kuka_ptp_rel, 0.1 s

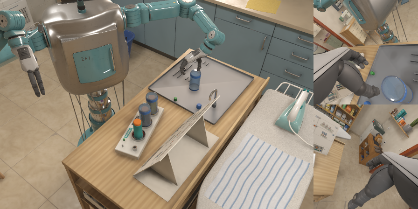R joints 106 52 -51 108 81 -112 49, 442 -273 443, 0 0 -100, 100 0 0, 96, tips 15 -12 123, 21 106 124, 4 106 125. L joints 102 89 -102 93 127 -89 -98, 329 450 160, 0 0 -100, 17 99 -1, 66, tips 16 -6 125, 24 -87 125, 6 -87 125. Torso joints 364. Base. Camera 1342 -221 1142, -63 29 -72, 43 90 0

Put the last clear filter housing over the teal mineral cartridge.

R: PTP_REL {A1 -0.04, A2 0.00, A3 -0.03, A4 -0.09, A5 -0.06, A6 0.06, A7 -0.09}
L: PTP_REL {A1 -0.69, A2 1.71, A3 -0.11, A4 -0.74, A5 -0.11, A6 1.44, A7 0.41}
L: GRIP(66.2)
